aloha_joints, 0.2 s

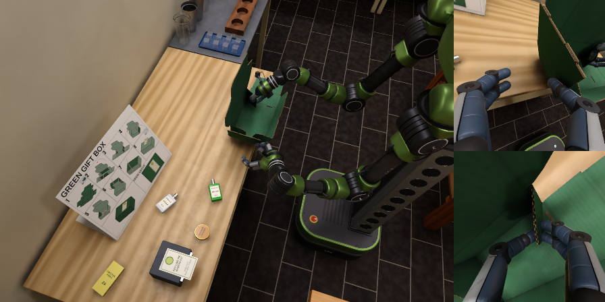R joints -13 14 106 23 -66 133, 649 -64 917, 42 0 -91, -54 -81 -25, 0, tips 0 8 139, 12 24 146, -12 26 147. L joints 26 5 112 78 -102 58, 572 240 959, 72 -41 -56, -34 -91 24, 60, tips 0 39 146, 12 -38 147, -12 -38 146. Torso joints 577. Base. Camera 492 935 2089, 14 -51 -85, -95 -30 3
[0.462, 0.086, 1.948, 1.364, -1.784, 1.019, 0.48, 0.000, 0.039, 0.146, 0.012, -0.038, 0.147, -0.012, -0.038, 0.146, -0.223, 0.249, 1.842, 0.404, -1.155, 2.314, 0.00, 0.000, 0.008, 0.139, 0.012, 0.024, 0.146, -0.012, 0.026, 0.147, 0.577, 0.000, 0.000, 0.000]

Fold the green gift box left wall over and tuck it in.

[0.461, 0.085, 1.949, 1.362, -1.782, 1.020, 0.48, 0.000, 0.040, 0.145, 0.012, -0.038, 0.147, -0.012, -0.038, 0.146, -0.219, 0.249, 1.839, 0.414, -1.152, 2.317, 0.00, 0.000, 0.027, 0.124, 0.012, 0.013, 0.144, -0.012, 0.004, 0.140, 0.577, 0.000, 0.000, 0.000]
